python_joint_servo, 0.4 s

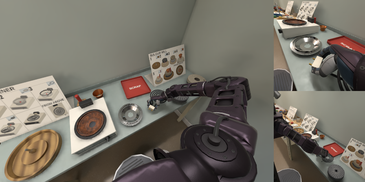R joints 66 78 -110 89 157 -36 -63, 373 -302 58, -26 46 -85, 87 50 0, 34, tips 14 16 104, 18 62 105, 3 62 104, -10 46 99, -27 93 82. Torso joints 719. Base. Head -29 49. Camera 119 -41 638, 58 -31 -75, -48 -88 0
arm.servo_j([1.152, 1.357, -1.916, 1.556, 2.745, -0.630, -1.095])
arm.gripper.move(0.034)
arm.move_thumb(0.014, 0.016, 0.104)
arm.move_index(0.018, 0.062, 0.105)
arm.move_middle(0.003, 0.062, 0.104)
arm.move_ring(-0.010, 0.046, 0.099)
arm.move_little(-0.027, 0.093, 0.082)
torso.move(0.719)
base.move(0.000, 0.000, 0.000)
head.move(-0.500, 0.851)

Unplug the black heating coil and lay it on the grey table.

arm.servo_j([1.002, 1.261, -1.807, 1.397, 2.777, -0.736, -1.145])
arm.gripper.move(0.019)
arm.move_thumb(0.015, 0.054, 0.088)
arm.move_index(0.017, 0.041, 0.099)
arm.move_middle(0.003, 0.052, 0.101)
arm.move_ring(-0.009, 0.036, 0.094)
arm.move_little(-0.027, 0.094, 0.081)
head.move(-0.499, 0.851)
